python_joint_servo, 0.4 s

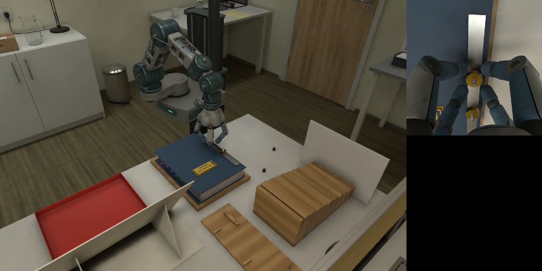R joints -6 -84 28 96 0 56 -41, 222 431 842, 0 0 -100, -66 75 0, 35, tips 0 -27 158, 27 0 158, 0 27 157, -27 0 157. Torso joints 506. Base. Camera 929 1134 1597, -55 -59 -59, -72 69 -1
arm.servo_j([-0.109, -1.473, 0.489, 1.671, 0.006, 0.983, -0.721])
arm.gripper.move(0.035)
arm.move_thumb(0.000, -0.027, 0.158)
arm.move_index(0.027, 0.000, 0.158)
arm.move_middle(0.000, 0.027, 0.157)
arm.move_ring(-0.027, 0.000, 0.157)
torso.move(0.506)
base.move(0.000, 0.000, 0.000)

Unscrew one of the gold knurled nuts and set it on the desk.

arm.servo_j([-0.135, -1.446, 0.471, 1.702, 0.007, 0.965, 0.197])
arm.move_thumb(0.000, -0.027, 0.157)
arm.move_ring(-0.027, 0.000, 0.158)
